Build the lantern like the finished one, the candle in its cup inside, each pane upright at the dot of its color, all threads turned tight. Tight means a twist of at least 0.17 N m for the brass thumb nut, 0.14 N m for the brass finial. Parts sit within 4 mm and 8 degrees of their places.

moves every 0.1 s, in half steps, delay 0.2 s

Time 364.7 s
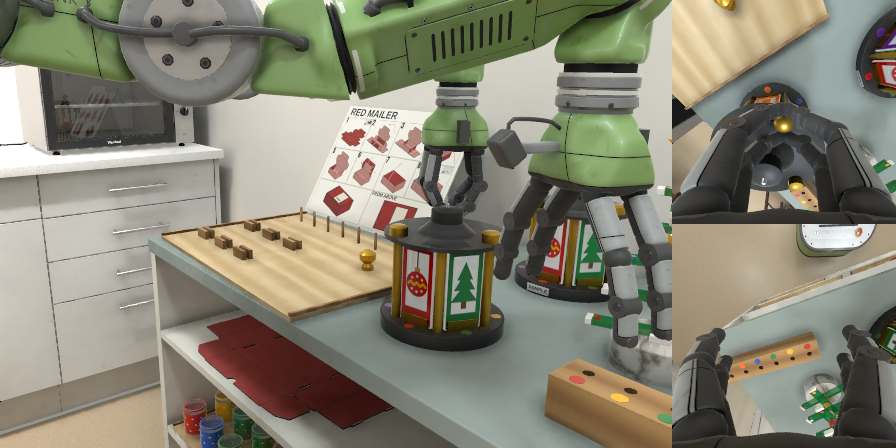C515 R550543365500600500466500594126t518426647i518574647m482574647r482426647e474493363 L543548463500600501600500498000t519504646i518495646m482496645r482505646e467496458

L498498501497540499500
Lt499477486i500533477m500532478r500468478
L496498501500500500500t499482490i500527484m500525485r500474485
hold
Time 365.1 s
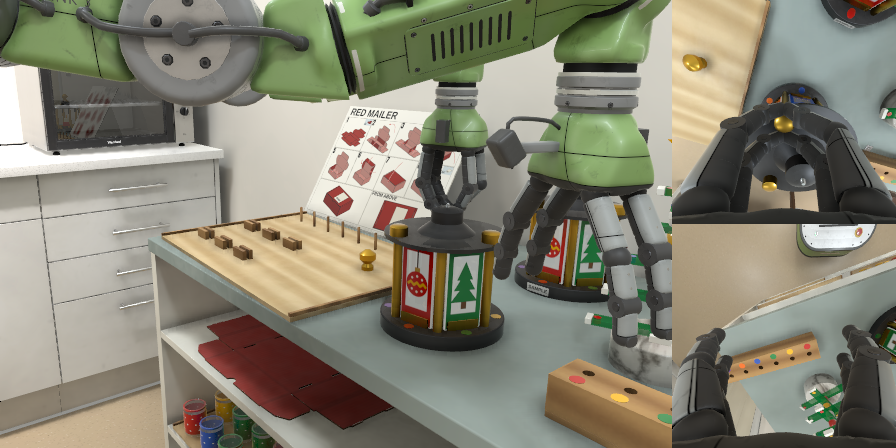C515 R550543365500600500466500594126t518426647i518574647m482574647r482426647e474493363 L543548463500600500582500442000t519504646i518495646m482496645r482505646e467498458

L497498499500494500500t500484491i500524486m500523486r500477486
L497498499500484500500t500494496i500512493m500511494r500489494
L496498501500458500500t500505500i500497499m500496499r500503499
L496498501500422500500t500509501i500491501m500491501r500509501
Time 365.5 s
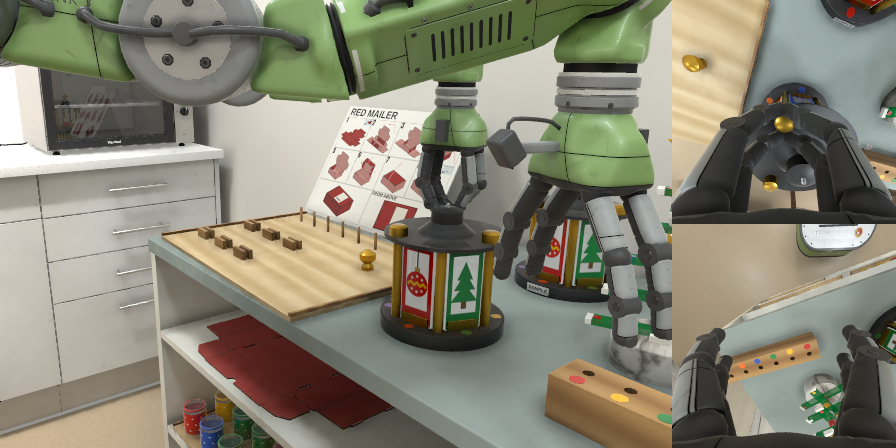C515 R550543365500600500466500594126t518426647i518574647m482574647r482426647e474493363 L543548463500600500583500444000t519504646i518495646m482496646r482505646e467498458

L498498501500400500500i500492501r500508501
L498498501500392500500r500507501
L498498501500392500500
L496500501502392499500r500501500
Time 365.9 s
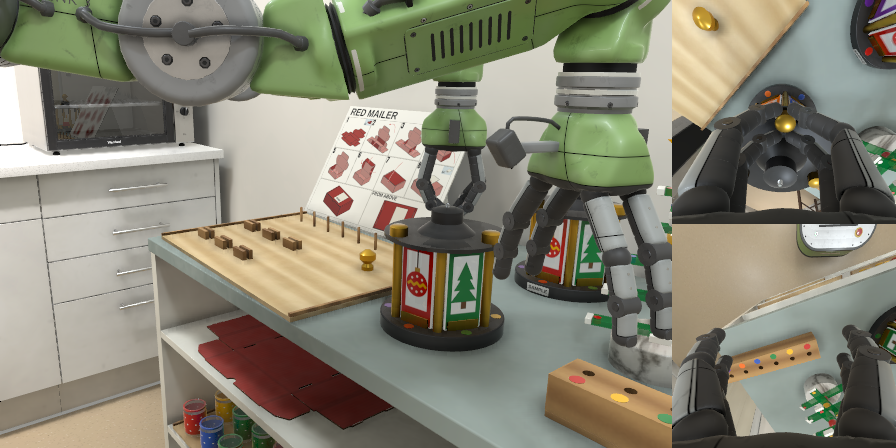C515 R550543365500600500466500594126t518426647i518574647m482574647r482426647e474493363 L543548463500600500598500482005t519511646i518490646m482490646r482510646e467496458

L496500501502392499500
L496498499500394500500
L498498501500392500500
L498498501500392500500
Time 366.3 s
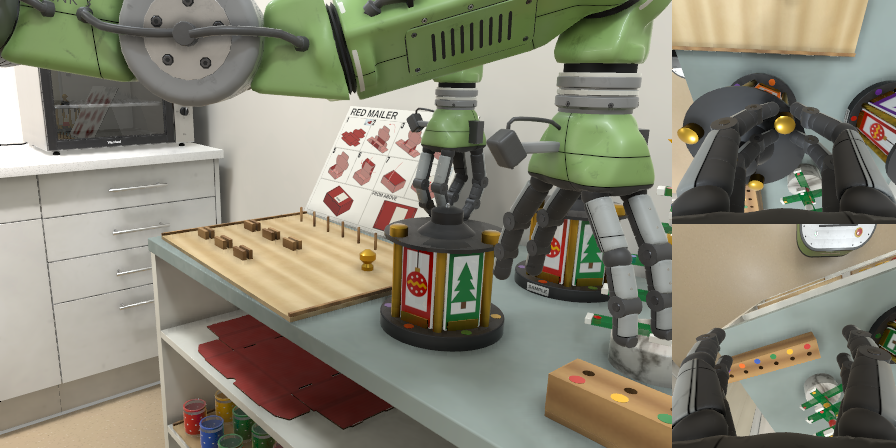C515 R550543365500600500466500594126t518426647i518574647m482574647r482426647e474493363 L543548463500600501574500567011t519514647i518486647m482486647r482514646e466493458

L496498501500392500500
L496498501500392500500e501490502
L498498501500392500500
L498498501499394498500
